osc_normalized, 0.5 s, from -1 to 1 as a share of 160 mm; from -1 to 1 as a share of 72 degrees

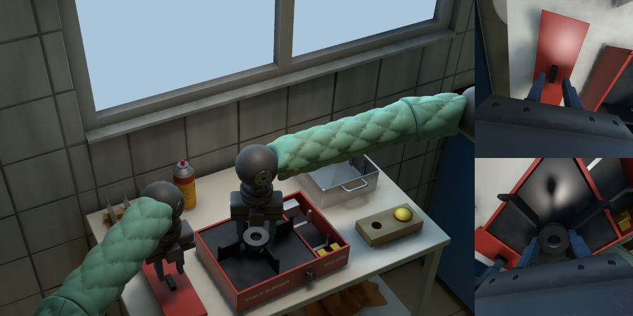R 673 254 915, 0 0 -100, -34 -94 0, 57. L 672 456 882, 0 0 -100, 10 -99 0, 34. Camera -254 630 1985, 72 -26 -64, -35 -94 -1

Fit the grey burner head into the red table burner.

[0.001, 0.002, -0.068, -0.003, -0.001, 0.000, 0.14, 0.000, 0.000, 0.000, 0.000, 0.000, 0.000, 0.38]
